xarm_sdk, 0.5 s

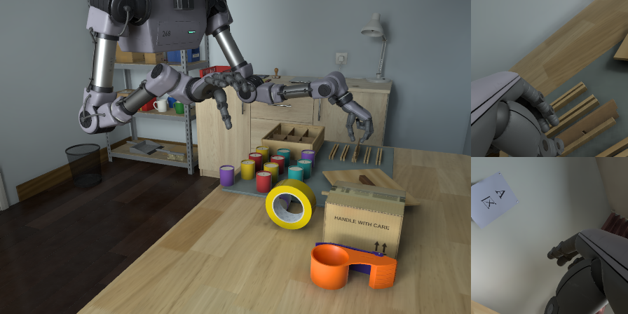R 475 -245 296, 80 -29 -53, 53 -7 84, 96, tips 15 -12 123, 26 105 124, 5 106 125, -16 106 122, -40 102 103. L 595 357 74, 0 0 -100, -98 -21 0, 16, tips 15 -31 125, 22 -62 125, 5 -62 125, -11 -40 66, -27 -37 59. Base. Camera 979 -981 496, -54 77 -35, 82 57 -2
right.set_servo_cartesian([475.2, -244.7, 295.5, 122.2, 5.4, 73.5])
right.set_gripper_position(850)
right.move_thumb(15.0, -12.0, 123.1)
right.move_index(25.9, 105.4, 124.4)
right.move_middle(5.0, 106.3, 125.3)
right.move_ring(-16.1, 106.2, 121.7)
right.move_little(-39.7, 102.0, 103.2)
left.set_servo_cartesian([594.7, 357.5, 74.4, -180.0, 0.0, -77.7])
left.set_gripper_position(141)
left.move_thumb(14.9, -31.3, 124.6)
left.move_index(21.8, -62.1, 125.4)
left.move_middle(5.0, -62.4, 124.8)
left.move_ring(-11.3, -40.2, 65.6)
left.move_little(-27.0, -37.5, 59.3)
base.move(0.0, 0.0, 0.0)

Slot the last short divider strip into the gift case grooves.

right.set_servo_cartesian([475.2, -244.8, 295.5, 122.2, 5.4, 73.5])
left.set_servo_cartesian([596.2, 358.3, 44.4, -180.0, 0.1, -77.7])
left.move_thumb(15.0, -31.3, 124.7)
left.move_index(21.5, -62.0, 125.4)
left.move_middle(5.0, -62.5, 124.6)
left.move_ring(-11.4, -40.2, 65.7)
left.move_little(-27.4, -38.1, 59.5)
base.move(0.0, -0.1, 0.0)
